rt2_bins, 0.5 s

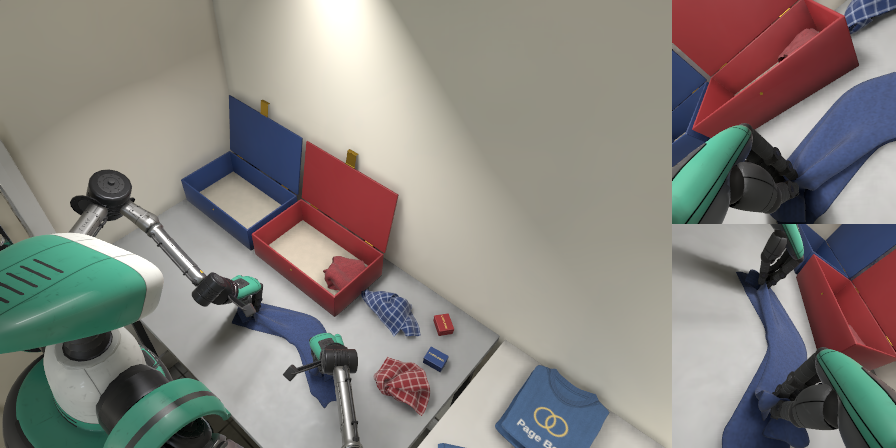R 430 -163 38, 0 0 -100, 50 86 0, 0, tips 15 40 126, 23 52 126, 4 52 126, -13 47 122, -28 49 109. L 432 89 35, 0 0 -100, -99 -15 0, 0, tips 16 -37 125, 22 -51 126, 4 -49 127, -12 -47 122, -28 -48 109. Base. Camera 0 -621 1205, 50 47 -73, 67 -74 -1

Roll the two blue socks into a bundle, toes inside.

0 124 128 125 128 128 128 254 128 128 128 128 128 128 128 128 128 128 128 128 128 128 128 124 129 124 128 128 128 255 128 128 128 128 128 128 128 128 128 128 128 128 128 128 128 128 128 128
